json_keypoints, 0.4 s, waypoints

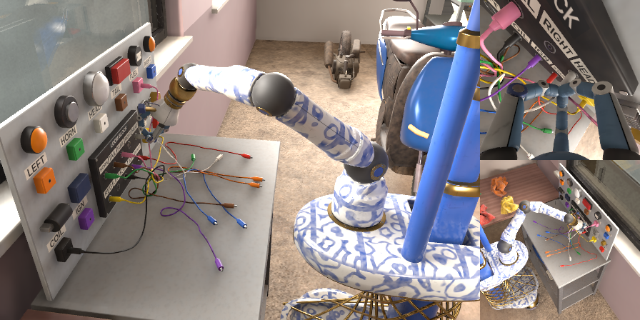R 693 -117 144, 59 0 -80, 26 -95 20, 0, tips 0 -8 134, 8 1 130, -3 6 135. Base. Camera 264 972 742, 11 -85 -51, -99 -13 1
{"arm": {"points": [621.8, -116.8, 240.8, 690.4, -108.0, 142.2, 695.5, -126.9, 146.1], "thumb": [0.0, -8.5, 133.7], "index": [8.0, 0.6, 129.8], "middle": [-2.8, 5.9, 134.8]}, "base": [0.0, 0.0, 0.000]}

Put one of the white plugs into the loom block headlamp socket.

{"arm": {"points": [621.4, -115.5, 236.1, 695.9, -105.6, 141.9, 701.4, -126.9, 146.7], "thumb": [0.0, 5.0, 123.2], "index": [-4.2, -2.2, 121.2], "middle": [15.2, -9.1, 115.7]}}
